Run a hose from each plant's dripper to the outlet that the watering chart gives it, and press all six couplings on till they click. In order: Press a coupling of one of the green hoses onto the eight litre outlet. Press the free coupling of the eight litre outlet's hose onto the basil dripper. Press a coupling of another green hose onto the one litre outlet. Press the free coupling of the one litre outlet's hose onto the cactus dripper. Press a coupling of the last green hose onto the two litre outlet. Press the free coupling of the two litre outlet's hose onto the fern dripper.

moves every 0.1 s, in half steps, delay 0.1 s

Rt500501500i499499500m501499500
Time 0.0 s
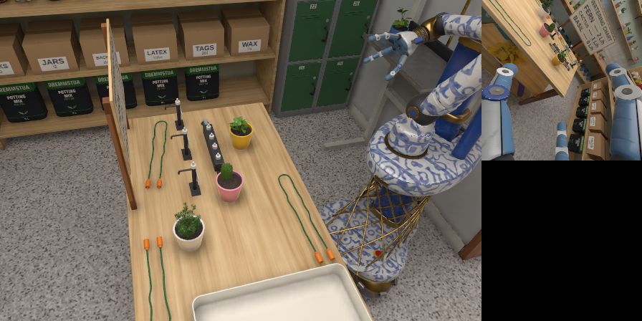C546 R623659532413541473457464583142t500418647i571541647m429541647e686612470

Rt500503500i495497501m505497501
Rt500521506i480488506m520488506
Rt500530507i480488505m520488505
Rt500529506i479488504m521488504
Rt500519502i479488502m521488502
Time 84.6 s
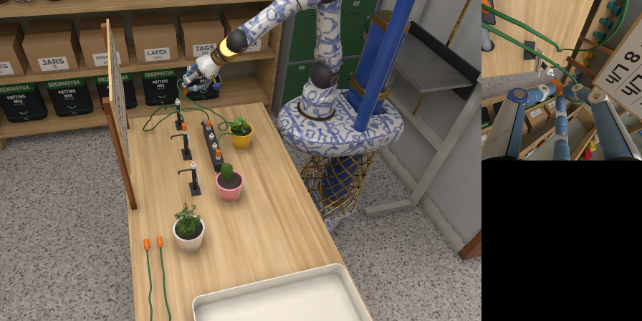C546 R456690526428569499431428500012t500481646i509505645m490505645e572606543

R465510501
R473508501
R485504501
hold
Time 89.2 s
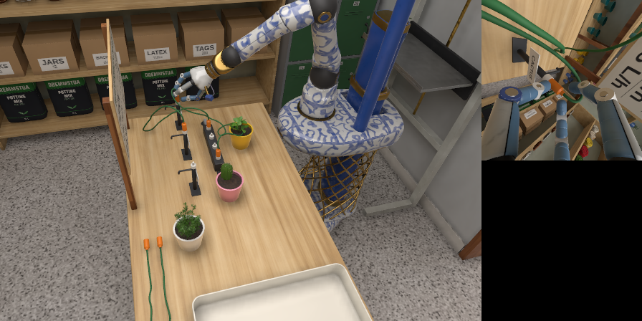C546 R449699527422562498438422500032t500472646i519510647m481511646e564613522

R520480500
R533466500
R538456501
R542450502
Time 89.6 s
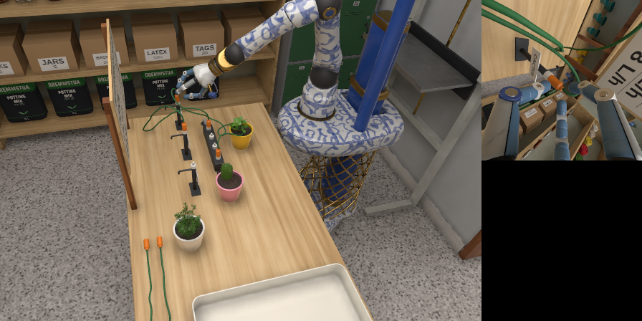C546 R453695527422562498438422500032t500472646i519510647m481511646e569610526

R542450502
R535458500
R526468501
R518474501
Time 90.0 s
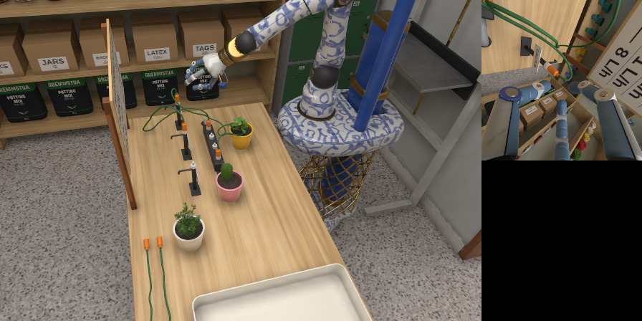C546 R462685527422562498438422500032t500472646i519510647m481511646e580605537

R516478501
R512482500
hold
R502496500
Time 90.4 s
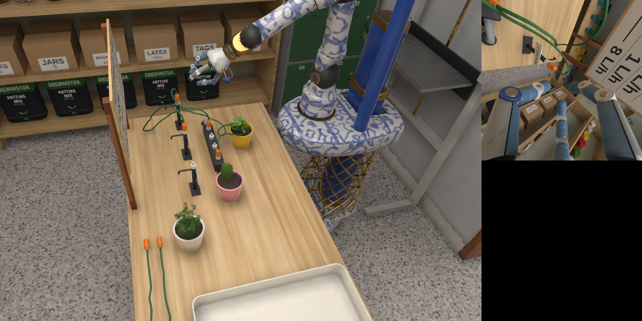C546 R465680527422562498438422501032t500472646i519510647m481511646e585604542

hold
hold
R500500500500498498500
R498500498502496498500
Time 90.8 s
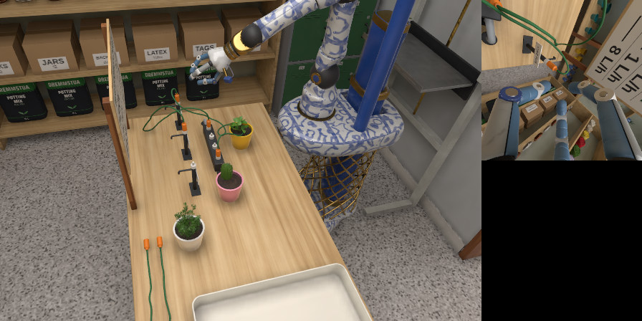C546 R465680527422562498438421501032t500472646i519510647m481511646e586604541

R495498495508490501500
R491498492513484505500
R488498488521474506500
R487498483527466509500
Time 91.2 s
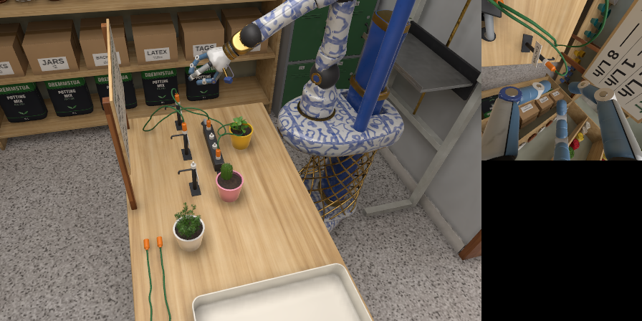C546 R464680526421562496439421492032t500472646i519510647m481511646e585604543

R486496479531460510500
R487496473536452513500
R486494467542444516500
R491492464545440521500e486500510
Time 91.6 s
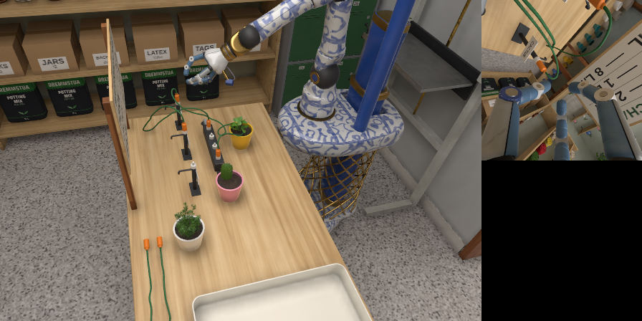C546 R461679521419558487452423458032t500472646i519510647m481511646e582604544

R494488458548434523500e486500520
R501484453550428528500e488500522
R509480451551424532500e491500525
R520476449552422538500e497498528
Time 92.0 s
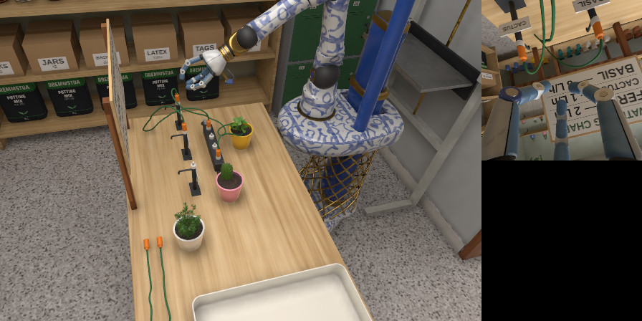C546 R460677512421552468493441420032t500472646i519510647m481511646e579604547

R530472451553420545500e501498529
R538468452553418551500e507500528
R549468456553418553500e512500523
R559468458554416557500e519500520
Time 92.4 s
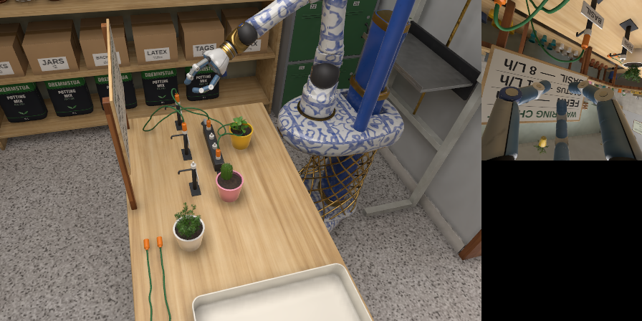C546 R466671501430546445554482418032t500472646i519510647m481511646e580604552

R566470466552418561500e521498516
R570476473550420560500e524500513
R575482482548422558500e527500507
R575490490546424558500e528500501
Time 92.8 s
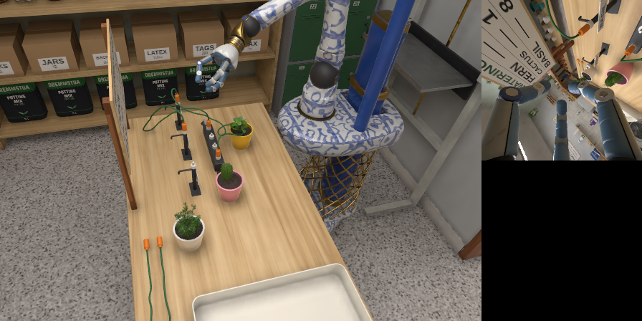C546 R480665493449545427585538464032t500472646i519510647m481511646e584604557

R572496495543428553500e527498497
R569504501542432549500e526500493
R566510506540436544500e526500491
R561514512537442540500e523500488
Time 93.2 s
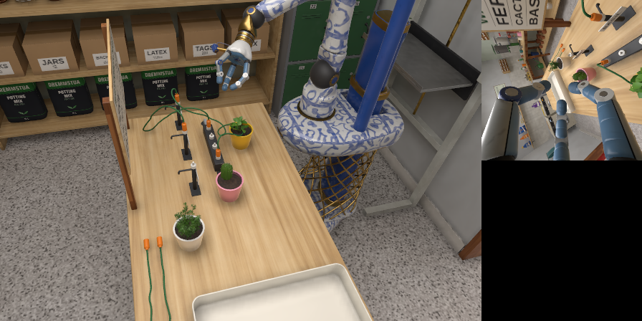C546 R496665492469554422566572524032t500472646i519510647m481511646e591604557

R550514514532448533500e519500487
R544514515528454526500e515500487
R536514515523462519500e510502488
R528514513520468514500e508500489
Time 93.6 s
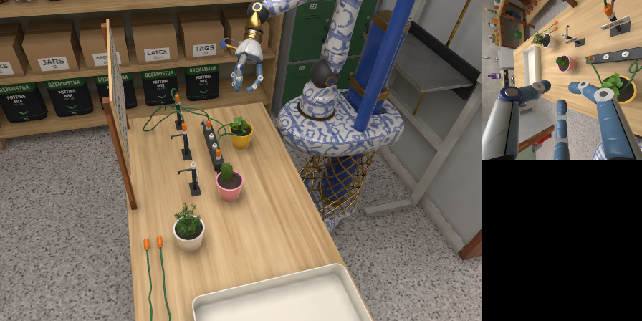C546 R507668495482566427530574560032t500472646i519510647m481511646e596604555

R520510512514476511500e506500491
R513506507509486506500
R506502503
R502500500502498500500
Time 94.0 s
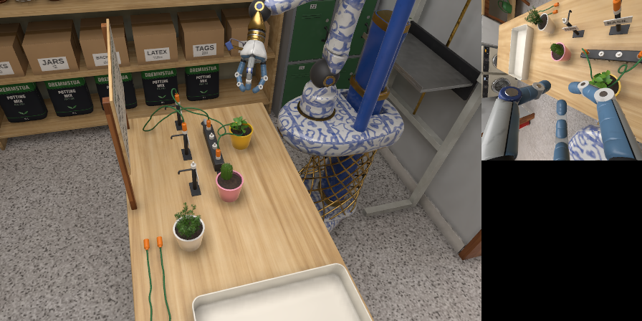C546 R512670497489573432512569572032t500472646i519510647m481511646e597604553

hold
hold
B500499500
B498494503
B495485509
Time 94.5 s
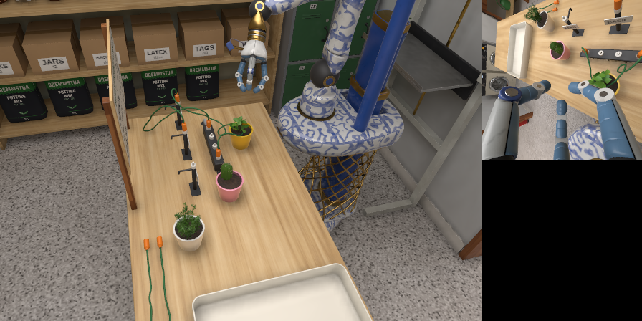C546 R513670497489573433511568572032t500472646i519510647m481511646e597604553

B492476514
B489468519
B487461523
B486457525
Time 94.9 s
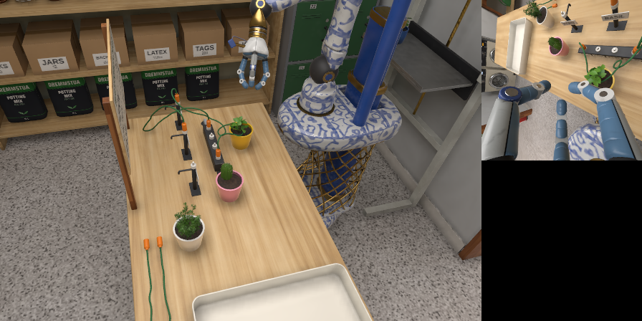C546 R515671504492573432509568573032t500472646i519510647m481511646e598604563

B485455526
B486456526
B487458525
B488464521
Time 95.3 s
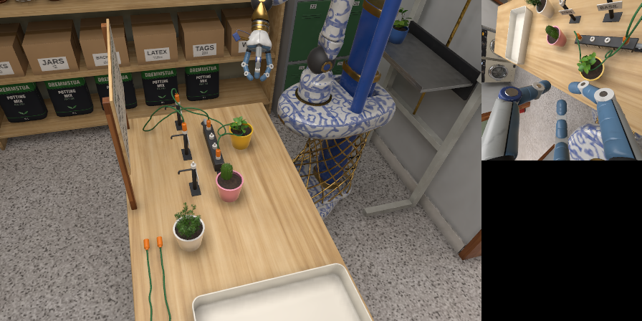C546 R520670517497573432503568573032t500472646i519510647m481511646e598604581

B490472516
B494481510
B497491505
B499496503
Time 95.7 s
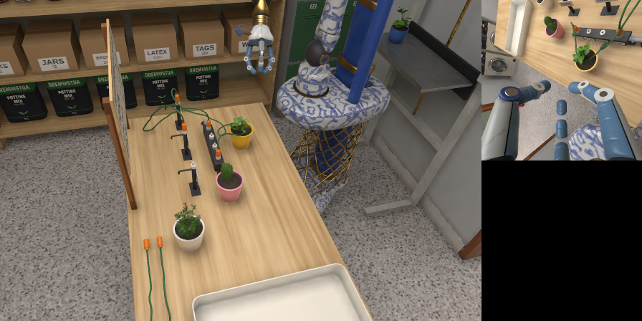C546 R522670526500573432500568573032t500472646i519510647m481511646e597604594

B500494505
B501489509
B501484512
B502480516
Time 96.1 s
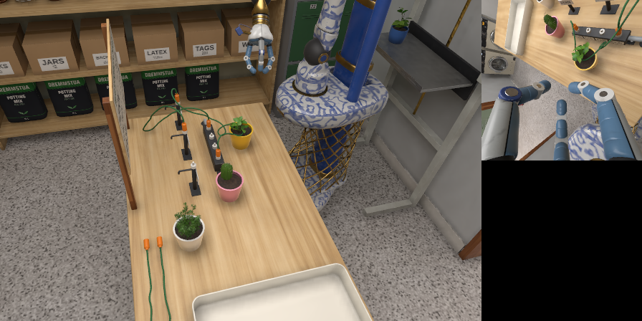C546 R522670527501573432498568573032t500472646i519510647m481511646e596604597

B502475520
R498500502 B503470524
B503467527
B503462531
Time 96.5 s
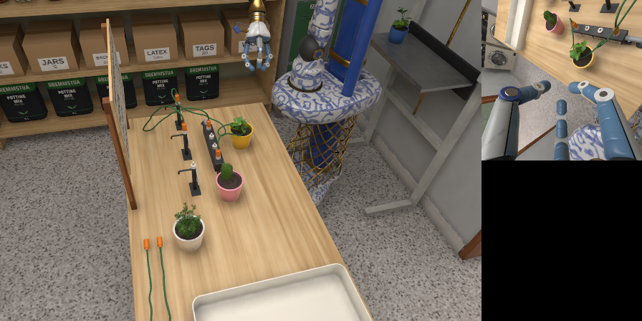C546 R521670532505573432494568573032t500472646i519510647m481511646e590604605

B504457534
B504454537
B505450540
B505448542
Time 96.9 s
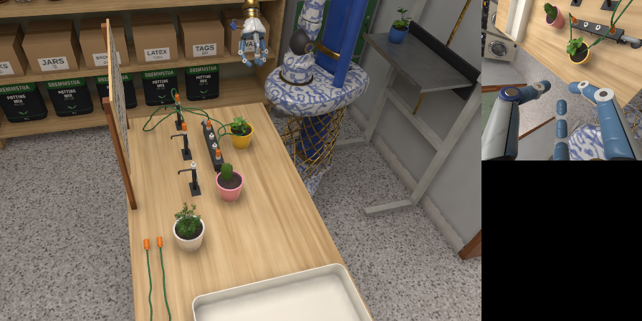C546 R518671539512573433487568572032t500472646i519510647m481511646e581604619

B506443545
B506441547
B506439548
B506437550
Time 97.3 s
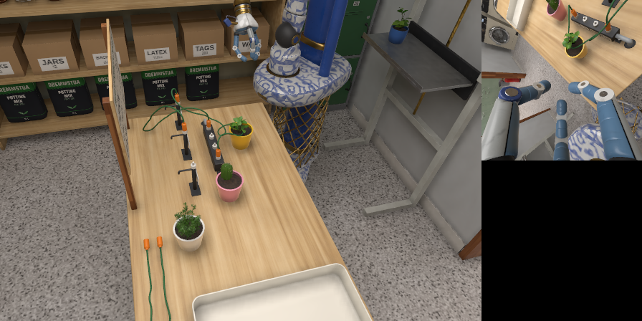C546 R514670548520573435478568570032t500472646i519510647m481511646e566604635

B507435552
B507435552
B507434552
B507432554
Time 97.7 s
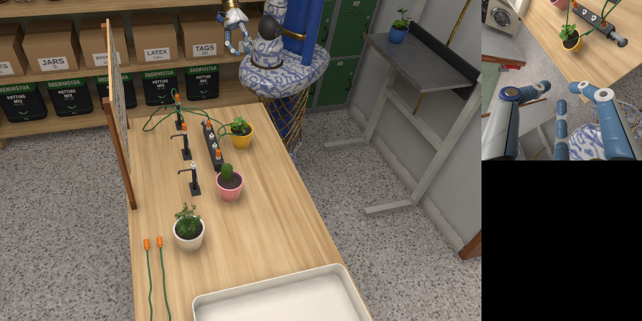C546 R508670558529573438468568566032t500472646i519510647m481511646e546604652

B507432554
B507434554
B508432555
B507435552
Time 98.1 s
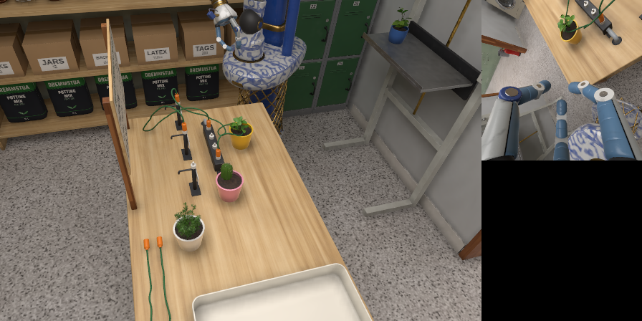C546 R500671568539573444458568560032t500472646i519510647m481511646e522604667

B507434552
B507437550
B507438549
B506441547
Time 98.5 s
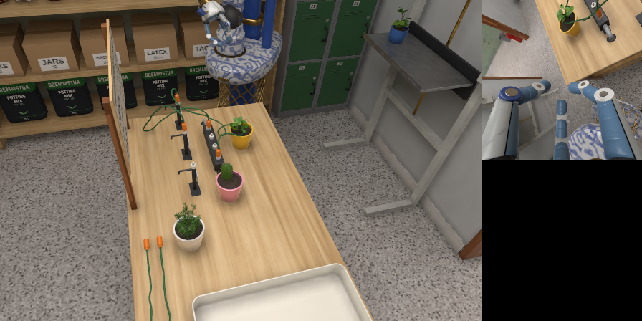C546 R490670576547573450450568553032t500472646i519510647m481511646e498604677

B505444545
B505446543
B505449541
B505454537
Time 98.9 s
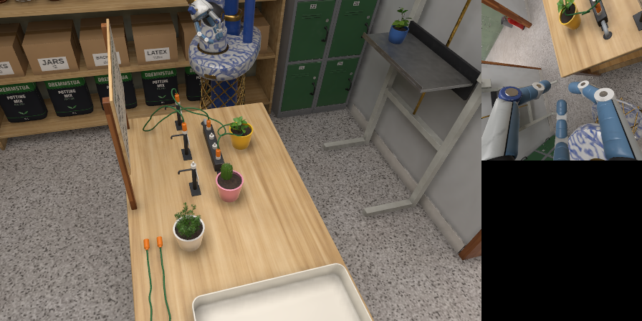C546 R481670582553573457443568546032t500472646i519510647m481511646e475604683

B504457534
B503460531
B503465528
B503470524
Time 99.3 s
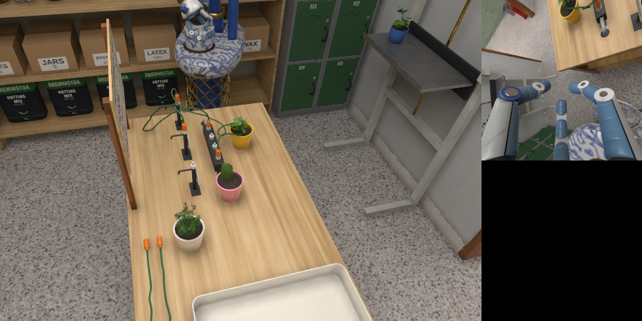C546 R473670585557573463439568540032t500472646i519510647m481511646e457604685

B502474521
B501479517
B501484513
B501488509
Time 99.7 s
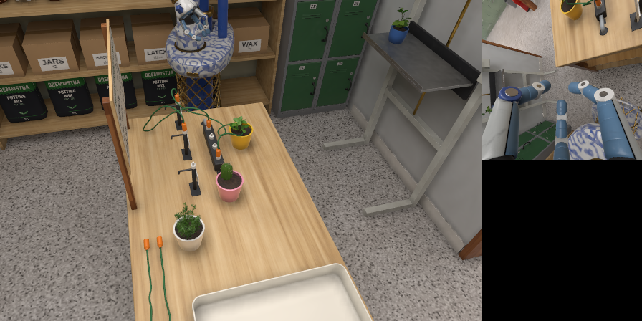C546 R469670587559573466436568536032t500472646i519510647m481511646e447604685

B500493506
B500497502
B500497502
B500495503
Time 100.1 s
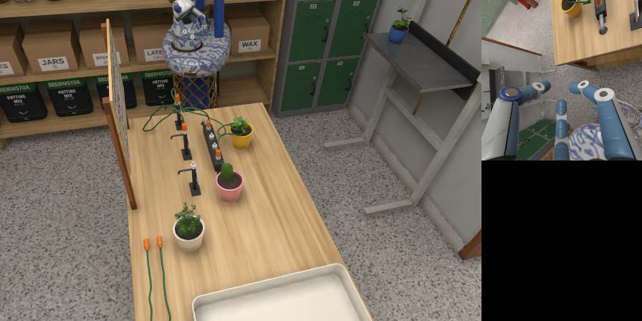C546 R467670587560573467436568535032t500472646i519510647m481511646e443604685

B500492506
B501489508
B501485511
B501481513
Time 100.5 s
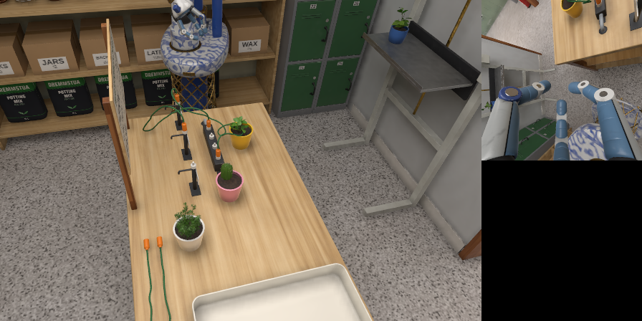C546 R466670588560573468435568534032t500472646i519510647m481511646e440604686

B500478515
B501475517
B501473519
B501469522
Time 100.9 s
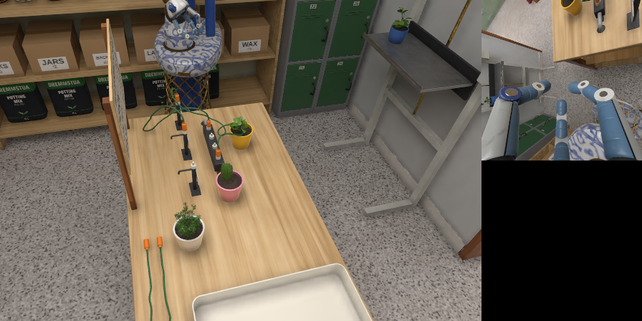C546 R461670589562573471434568531032t500472646i519510647m481511646e432604686

B501466524
B502463526
B502461527
B502459529
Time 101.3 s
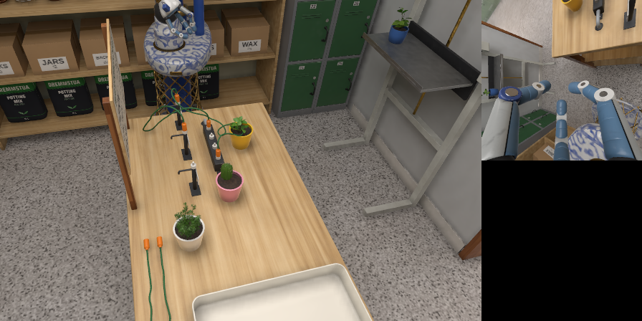C546 R454670590564573475432568526032t500472646i519510647m481511646e418604685

B502455531
B502452533
B503451534
B503449537
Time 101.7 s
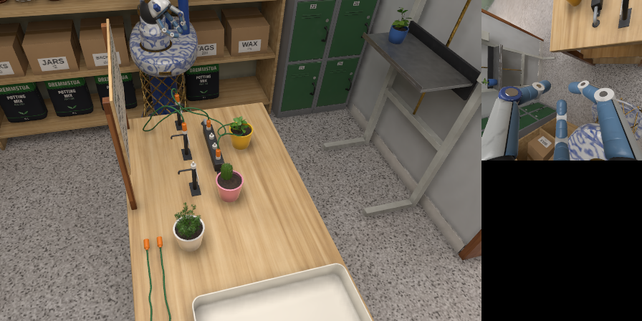C546 R445670592566573481430568520032t500472646i519510647m481511646e400604683

B503447538
B503444539
B503442540
B503441541
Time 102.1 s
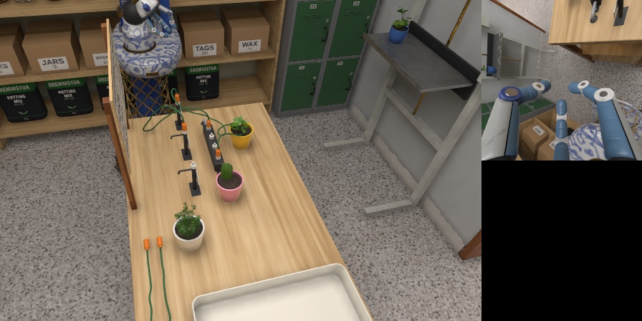C546 R433670592567573488428568512032t500472646i519510647m481511646e379604678

B504439542
B504438543
B504437544
B504436545
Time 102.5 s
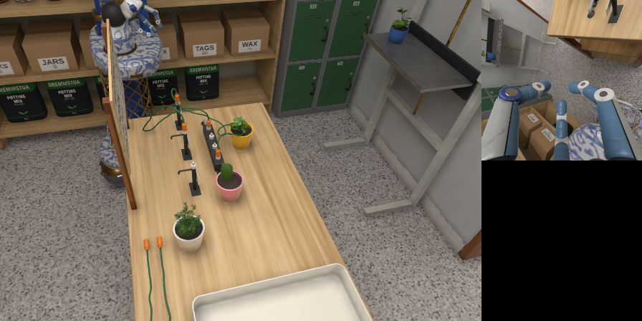C546 R420671591568573497427568503032t500472646i519510647m481511646e356604669

B504436545
B504434546
B504432548
B504432547
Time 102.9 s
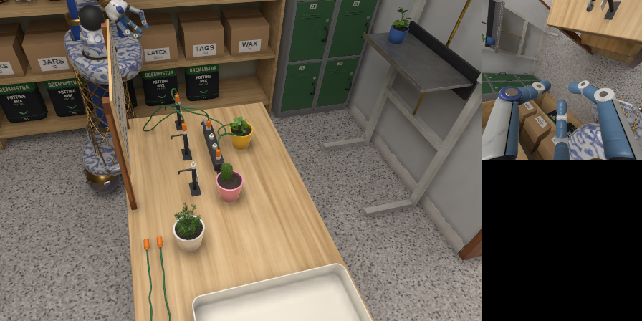C546 R407671588568573506427568494032t500472646i519510647m481511646e332604657

B505434547
B505432548
B504432548
B504432547
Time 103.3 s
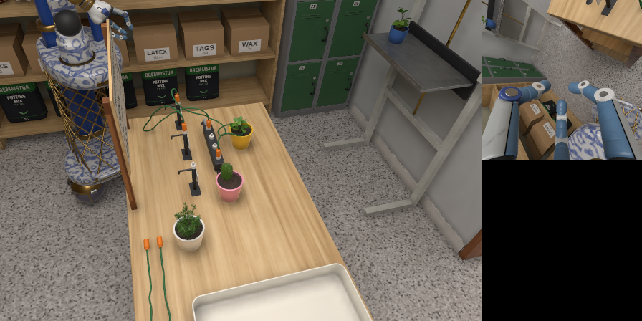C546 R393671583567573515429568484032t500472646i519510647m481511646e310604641

B505432547
B504434546
B504434547
B504435546
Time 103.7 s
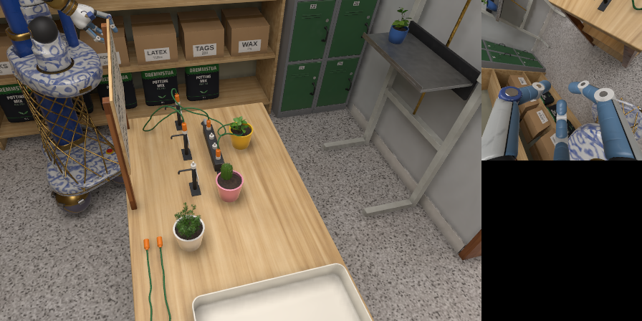C546 R380671576564573524432568474032t500472646i519510647m481511646e290604622

B504435545
B504438543
B504438543
B504440542
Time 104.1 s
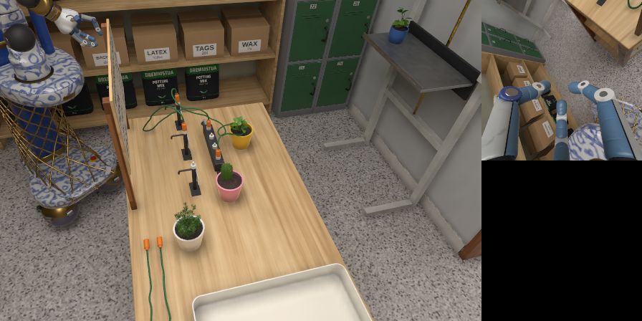C546 R368670568560573532436568465032t500472646i519510647m481511646e273604602

B503441541
B503444539
B503445539
B503447537
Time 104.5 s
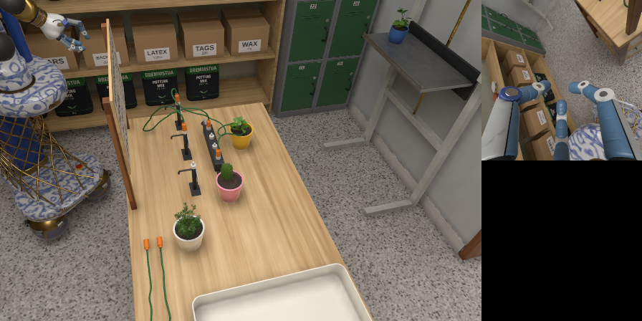C546 R359670560556573539440568458032t500472646i519510647m481511646e260604582

B503449536
B503451534
B502454533
B502456531
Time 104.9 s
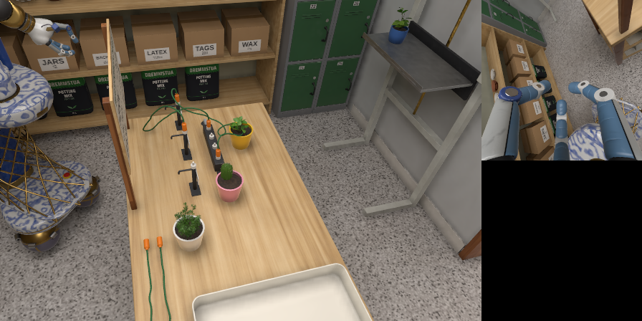C546 R352670551551573545445568452032t500472646i519510647m481511646e251604563

B502459528
B502461527
B501464525
B501467523
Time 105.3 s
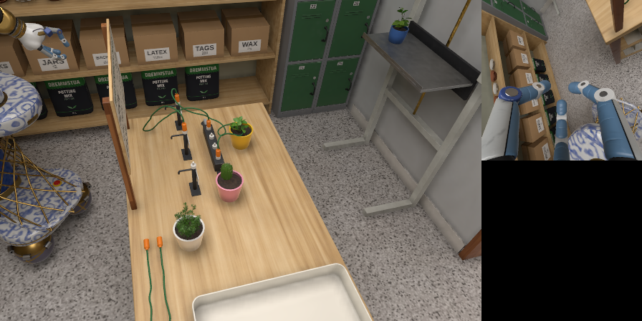C546 R346671544547573549449568447032t500472646i519510647m481511646e245604547

B501470521
B502474519
B501476517
B501479514
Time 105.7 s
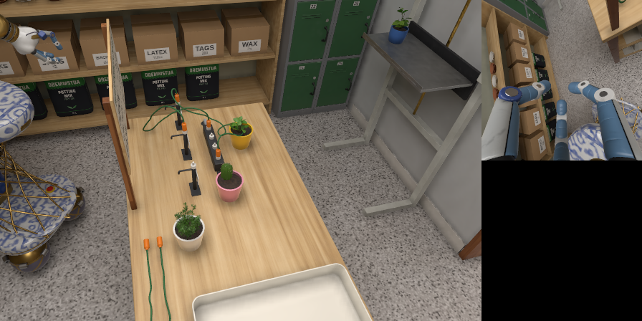C546 R343670538544573552453568444032t500472646i519510647m481511646e242604535

B500482512
B500486510
B500489508
B501492506
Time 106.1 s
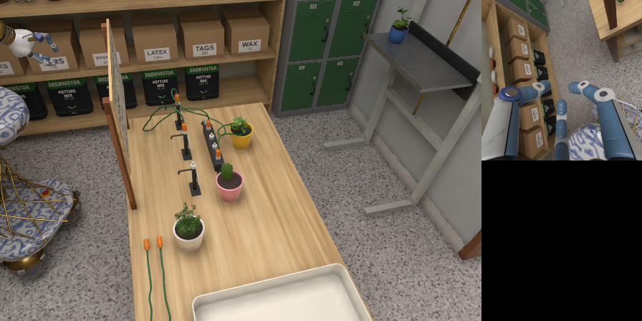C546 R341671534542573554455568442032t500472646i519510647m481511646e240604527

hold
B500498501
B501496501
B503492502
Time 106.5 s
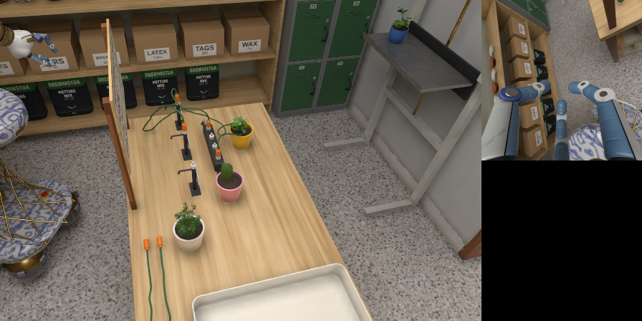C546 R341671534542573554456568442032t500472646i519510647m481511646e240604525

B505488503
B507484505
B509480506
B511475508
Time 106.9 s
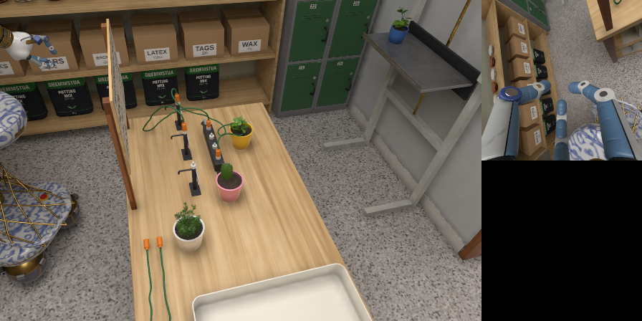C546 R341670530541573554456568441032t500472646i519510647m481511646e240604520

B513471509
B515466510
B517462511
B518459512
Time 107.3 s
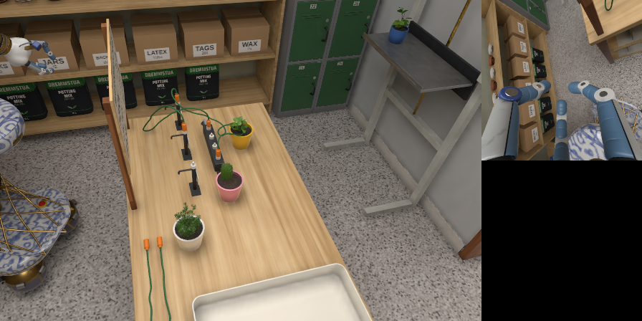C546 R344670520540573555458568440032t500472646i519510647m481511646e243604508

B520455514
B521452515
B523448516
B525445516
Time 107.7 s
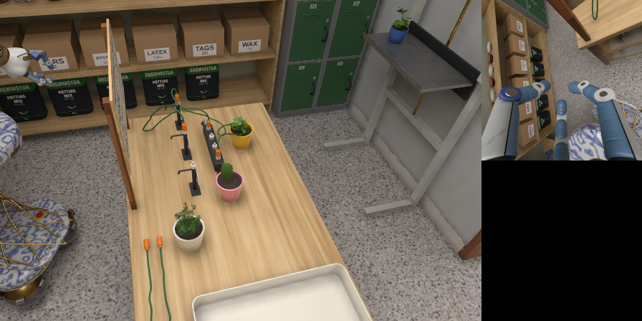C546 R348670504538573557460568439032t500472646i519510647m481511646e248604488

B526442517
B527440518
B528437519
B529435519
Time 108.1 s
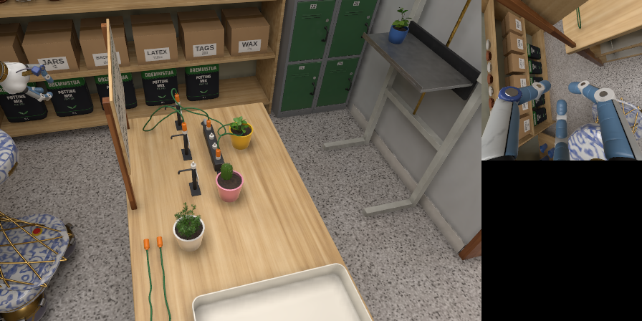C546 R355670484535573559463568437032t500472646i519510647m481511646e256604463

B530433520
B530433520
B532430521
B532430521
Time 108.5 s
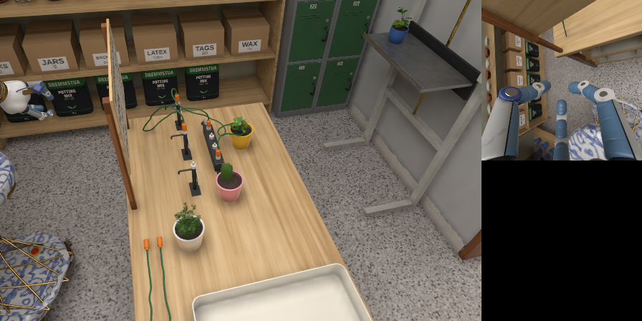C546 R363670462531573561467568435032t500472646i519510647m481511646e266604435

B532429521
B532429521
B532429522
B532429522
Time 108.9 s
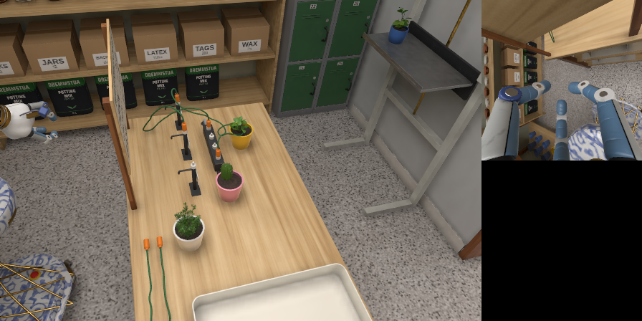C546 R374670438528573562471568433032t500472646i519510647m481511646e278604406

B532429521
B532430521
B532429521
B530433520
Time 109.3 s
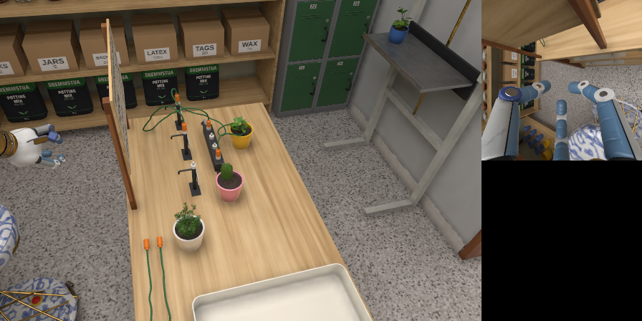C546 R386670415524573564475568431032t500472646i519510647m481511646e293604377

B530433520
B529436519
B528437519
B527439518
